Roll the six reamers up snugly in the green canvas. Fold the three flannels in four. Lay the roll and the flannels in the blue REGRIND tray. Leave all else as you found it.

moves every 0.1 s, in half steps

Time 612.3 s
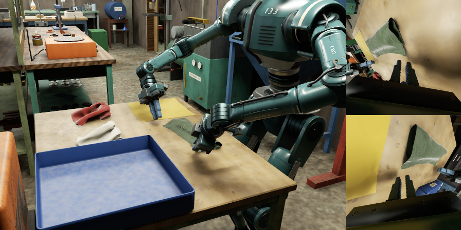C522 R486625545526575439572443460013e514570638 L521625482474574562480558421014e600554426

R500498500498494505540 L500498500497508504540
R503496501497484513540 L503496501492518511540
R503492501496472520540 L504492503487528518540
R504488500495460530540 L504490503483538524540
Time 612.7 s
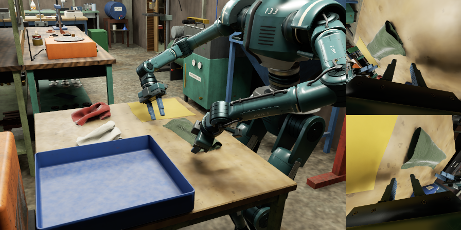C522 R486624545527576441580449470041e514570638 L522624482476576561466552422042e600554426

R505488502495454534533 L504488503480546528532
R507488501494450537500 L504488503477550530500e488486499
R505488502494450537500 L504486503477550530500
R505488502494450537500 L504488503477550530500
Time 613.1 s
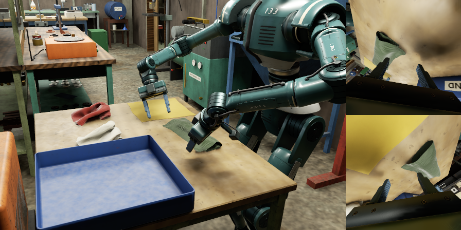C522 R487621545526581447596472504074e512568637 L522621483480581556431529434074e598551425

R506488504496450536500 L504488503477550530500
R505488502496450536500 L504486503477550530500
R507488501493450535500 L504486504479550529500
R511490499494448532500 L504488504480550528500
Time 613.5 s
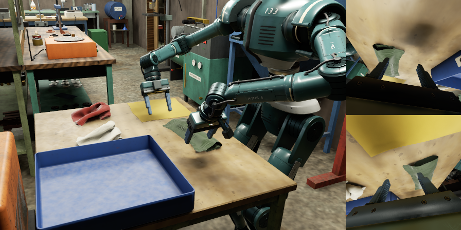C522 R488619546522585452593496536074e512567637 L523619483481585549409505458074e597550425

R510490497496446531500e490488498 L504492509481552525500
R513492494496446529500e487488493 L504492512482552522500e483490502
R515494495497444526500 L504494513482554518500
R517494494497442526500 L505494515482554518500
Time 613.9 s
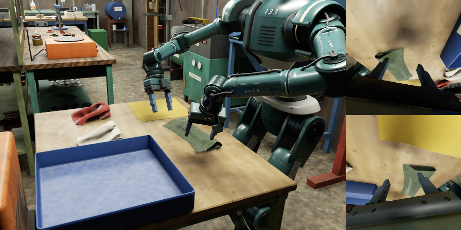C522 R491617545521589459566518573074e509565636 L524617486485589543402482501074e594548426

R516494492497442526500 L506496517484554517500
R516494492499442525500 L506496517484554517500
R517496494499444525500 L505496515481554516500
R517496494499444525500 L505494515482554518500
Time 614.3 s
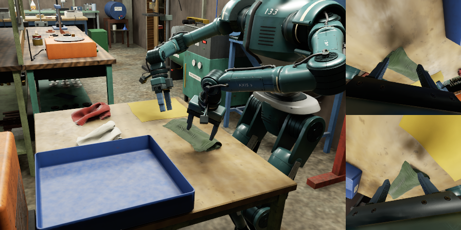C522 R495616543519592467526528592074e507564633 L526616489489592537413473542074e590547427

R517496494499442525500 L505494518484554517500e477488507
R517496494499442525500 L505496515483554515500e477486507
R516494492499442525500 L504496516481554516500e477486507
R516496492498442523500 L506496517483554515500
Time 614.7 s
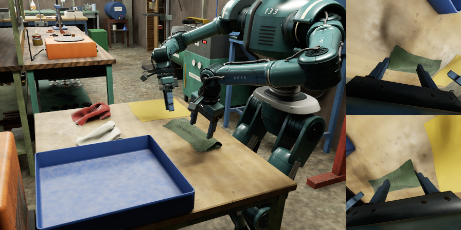C522 R499615542514595473479529593074e506563629 L526615493491595528441472576074e585545429

R516498492499442521500 L505496518485554514500
R519500493500440518500 L505500518487554511500
R518500491503440514500 L505502518488556508500
R518502491504440513500 L504502516489558505500
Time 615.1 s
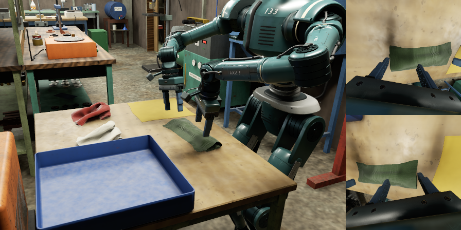C522 R502615540512597478442524578074e504562626 L527615496492597523474476594074e580544431

R517504489504438512500e486488471 L503504519488558504500
R518506491503438510500 L503504519488558504500
R518504491504438509500 L503504519488558504500
R518504491505438511500 L503504519488556504500e468490521
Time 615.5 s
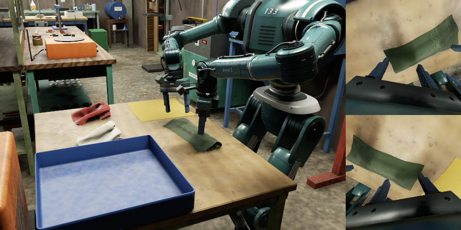C522 R506616538511599487409515539074e501560619 L528616500498599516522485596074e573543435

R520504490504438512500 L504504521488556504500e465488524
R520504490504438512500 L503504519488558504500e469488522
R518504491505438511500 L503504519490558503500
R518504491504440509500 L503504519490556503500
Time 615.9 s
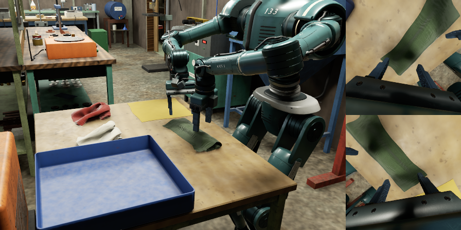C522 R510617536506600495400506494074e500559613 L529617504501600508561493579074e566541440

R518504491504442509500 L505506518488556504500
R514502493503448510500 L504504516491550504500
R513502494502458508500 L503502514493538504500
R509502496503472505500 L502502508494524501500
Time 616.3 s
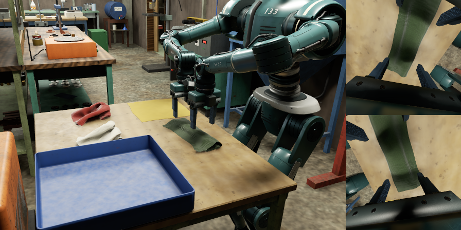C522 R514617534501600499409500458074e499558608 L529618508500600501585499553074e562540444

R504502496501486502500 L500500504497512499500
L499500503500504500500
R500500500500500500500
hold
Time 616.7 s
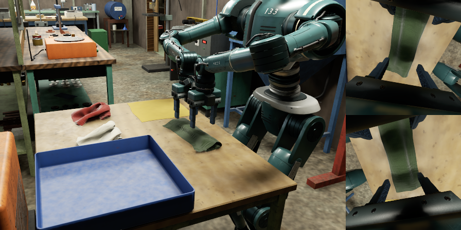C522 R514618534500600499412500452074e499558607 L529618508500600500588500548074e561540445

hold
R503510501500500500520 L502510499500500500514
R505524502 L503524501
R508542503502500499500 L504544503
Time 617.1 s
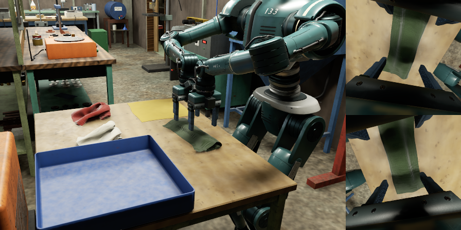C522 R515621534500600500412500452090e499559607 L530621509500600500588500548088e561542445

R508552503 L504556503
R507544501 L504546503e497522508
R504532500 L503532501e498512505
R500524500 L500524500
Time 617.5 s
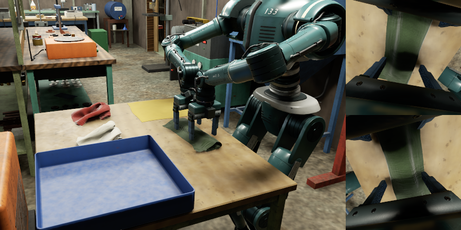C522 R516630534500600500412500452094e501563606 L530630509500600500588500548088e560547447

R500520500 L500522500
R500516500 L500516500
R500510500 L500508500
hold
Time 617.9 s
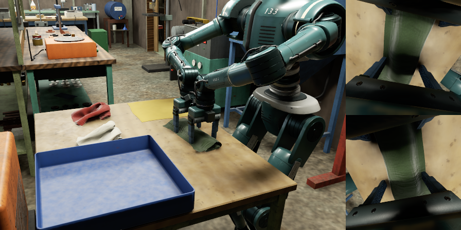C522 R516633534500600500412500452094e501565606 L530633509500600500588500548088e560549448

hold
hold
L500502500
hold
R500502500
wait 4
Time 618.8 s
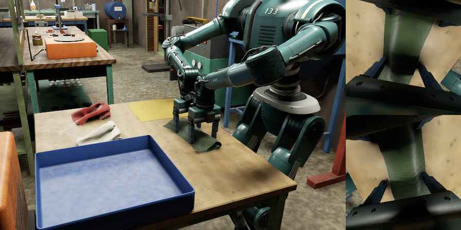C522 R516633534500600500412500452094e502565606 L530633509500600500588500548088e560549448

L498502501
R496502497 L497502499
R494502496 L495502498
R491502496 L493502495
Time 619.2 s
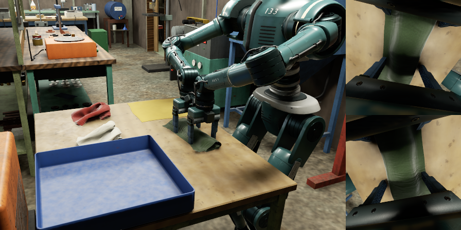C522 R515633534500600500412500452094e501565606 L530634509500600500588500548088e560549448

R490502494 L491502496
R488502495 L491502496
R488502495 L491502496
R488502495 L491502496
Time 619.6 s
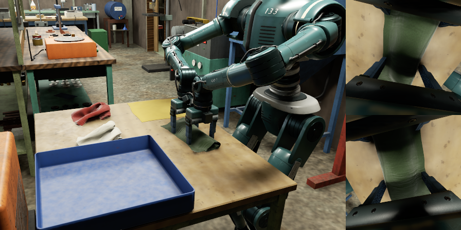C522 R513633533500600500412500452094e501564605 L528634508500600500588500548088e560549448

R490502494 L491502496
R491502496 L492502497502498499500
R492502497 L494502496
R495502498 L496502497500500500500
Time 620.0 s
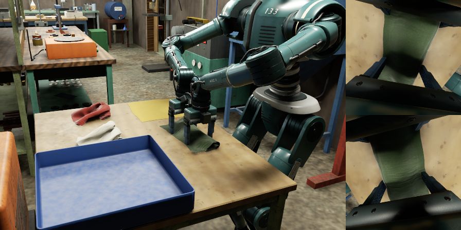C522 R511633532500600500412500452094e501564604 L526633507500600500588500548088e560549448

R496502497
hold
hold
hold
hold
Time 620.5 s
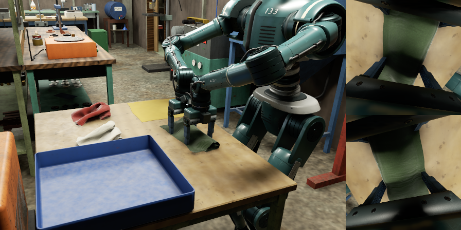C522 R511633532500600500412500452094e501564604 L526633507500600500588500548088e560549448

L500500500
hold
R500500500 L499498498
R502498499499502498500 L499496498
L500496500
hold
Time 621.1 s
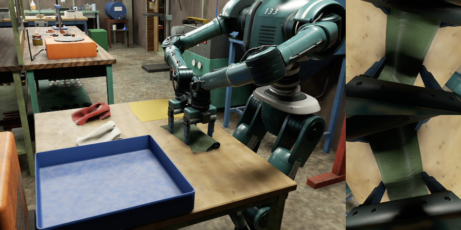C522 R511632532500600500412500453094e501564604 L526633507500600500588500548088e560548448

hold
hold
hold
R500500500500500500497 L500500500499500498497
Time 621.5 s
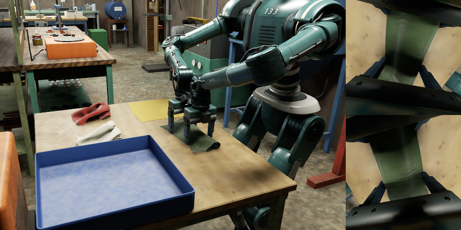C522 R511632532500600500412500453094e501564604 L526633507500600500588500548088e560548448

hold
hold
R500500500500500500497 L500500500500500500497
hold
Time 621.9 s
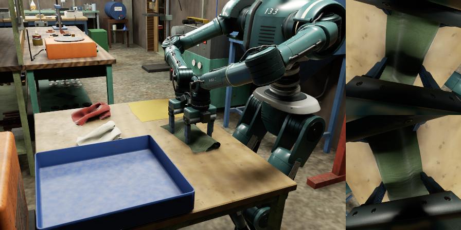C522 R511632532500600500412500453088e501564604 L526633507501600500588500548082e560548448

R500500500500500500497 L500500500500500500497
hold
R499500498500500500497 L499500498501500502497
hold
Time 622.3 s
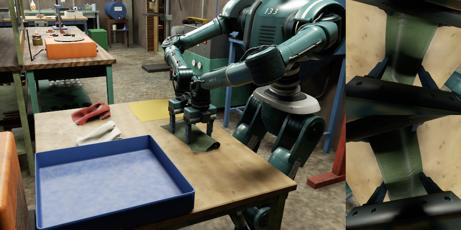C522 R511632532501600500412500453082e501564604 L526633507501600500588500548077e560548448

R498500501500500500497 L500500500500500500497
R498500501
R500500500500500500497 L498500501500500500497
hold
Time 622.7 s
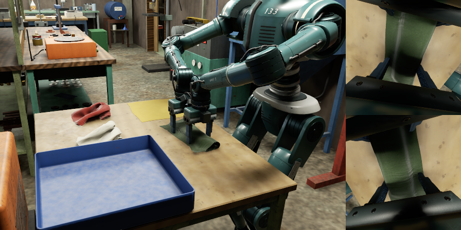C522 R511632532501600500412501453077e501564604 L526633507500600500588500548071e560548448

R500500500500500500497 L499500498500500500497
hold
R499500498500500500497 L500500500500500500497
hold
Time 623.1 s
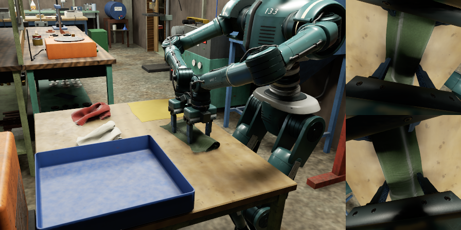C522 R511632532501600500412501453071e501564604 L526633507500600500588500548066e560548448

R500500500500500500497 L500500500500500500497
R498500501
R498500501500500500497 L499500498500500500497
hold
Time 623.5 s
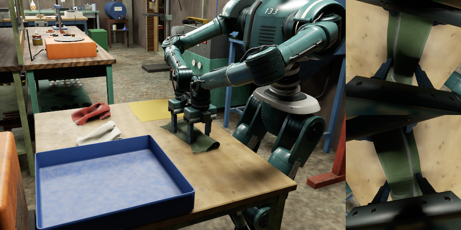C522 R511632532501600500412501453066e501564604 L526633507501600500588499548060e560548448

R500500500500498500497 L498502501500500500497
L498502501
R500502500500500500497 L500500500500500500497
hold
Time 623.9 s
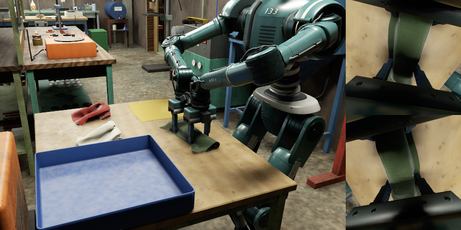C522 R511632532501600500412501452060e501564604 L526633507501600500588499548055e560548448

R500502500500500500497 L500500500500500500497
hold
R500500500500500500497 L500502500500500500497
hold
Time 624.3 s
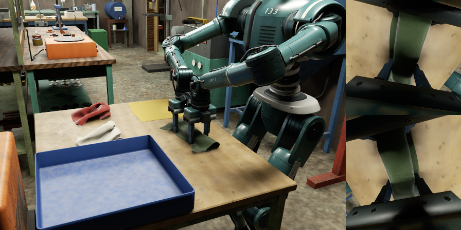C522 R511632532501600500412500452055e501564604 L526633507501600500588499548052e560548448

R498502501500500500497 L500500500500500500497
hold
R500502500500500500497 L500500500500500500497
hold
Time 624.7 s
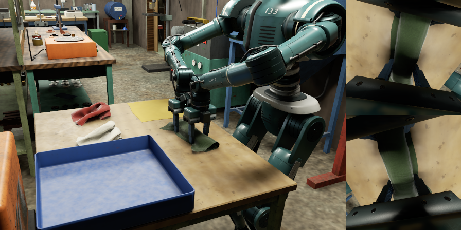C522 R511632532501600500412500452051e501564604 L526633507501600500587499548049e560548448

R500500500500500500497 L500502500500500500497
hold
R498500501500500500497 L500500500500502500497
hold
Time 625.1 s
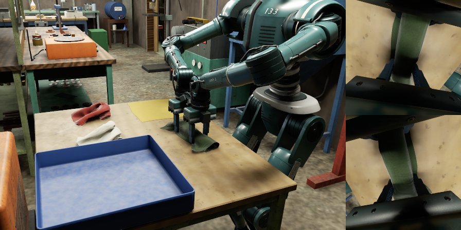C522 R511632532501600500412500452048e501564605 L526633507500600500588499548046e560548448

hold
R500500500500500500497
L502502499
hold
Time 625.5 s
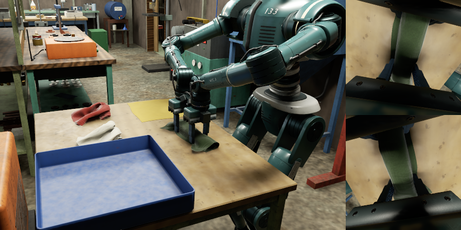C522 R511632532501600500412501452048e501564605 L526633507500600501588499548046e560549448

L503500501
hold
R501500502
L503500501
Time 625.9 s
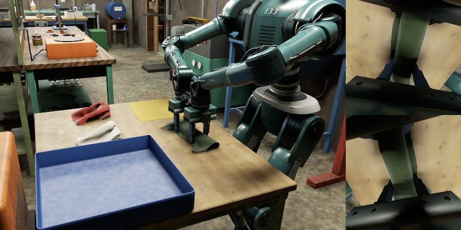C522 R511632532501600500412501452047e501564605 L526633507500600500588499548046e560548448

R501500502
R503500501 L503500501
hold
L503500501
R501500502
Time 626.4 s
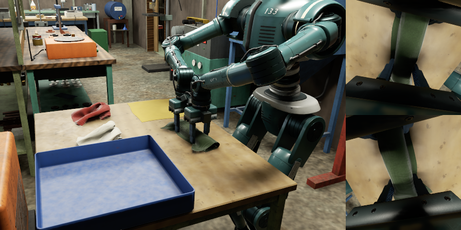C522 R512632532501600500412500452047e501564605 L527633507500600500588499548046e560548448

R503498501 L503500501
R503498501501500502500
L503500501
R501498502
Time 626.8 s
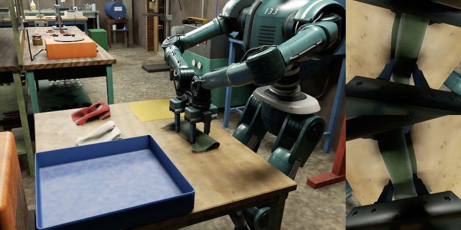C522 R512632532500600500412500452047e501564605 L527633507500600500588499548046e560549448

hold
L503500501
R503500501
hold
hold
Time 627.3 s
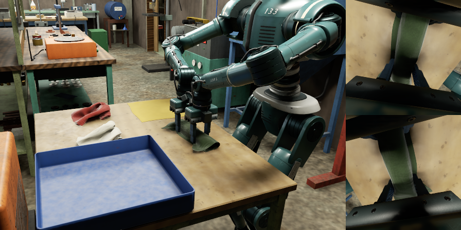C522 R513632532500600500412500452047e501564605 L527633507500600500588499548046e560549448

L501500502500500500497
hold
R501498502500500500497
hold
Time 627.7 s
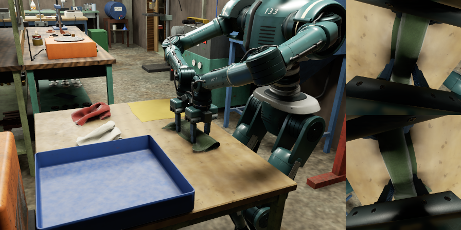C522 R513632532500600500412500452047e501564605 L527633508500600500588500548045e560549448

hold
R500500500502500499497
hold
R499500498500498500497 L500500500500500500497
